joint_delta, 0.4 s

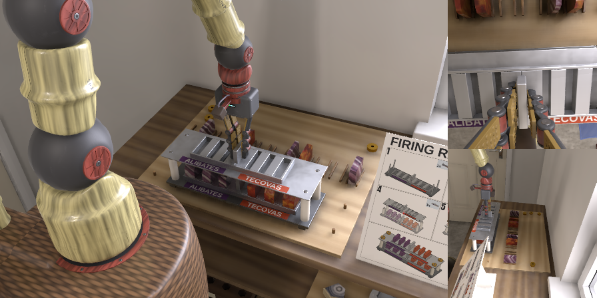R joints 10 10 42 104 0 24 -8, 473 -74 160, 0 0 -100, -4 -100 0, 12. Torso joints 324. Base. Camera -388 -516 956, 67 38 -63, 44 -90 -8

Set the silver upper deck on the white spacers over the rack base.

R500506503497500494500489 B500500500
